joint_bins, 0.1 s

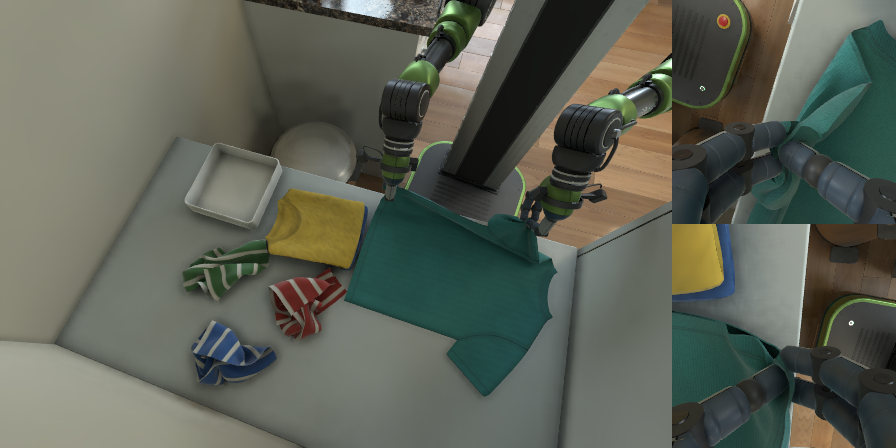R joints 5 -16 115 15 -61 157, 429 -225 61, 1 0 -100, -96 -26 -1, 0, tips 0 -5 141, 12 6 144, -12 7 143. L joints -33 -14 118 -32 -78 -129, 395 87 94, 2 1 -100, 94 33 2, 0, tips 0 6 141, 12 -8 144, -12 -7 144. Torso joints 718. Base. Camera 829 -139 831, -32 -20 -93, -43 90 -5

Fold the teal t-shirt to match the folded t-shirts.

129 125 129 130 133 125 1 128 128 128 128 128 128 128 128 128 123 125 129 123 128 136 0 128 128 128 128 128 128 128 128 128 128 128 128 128
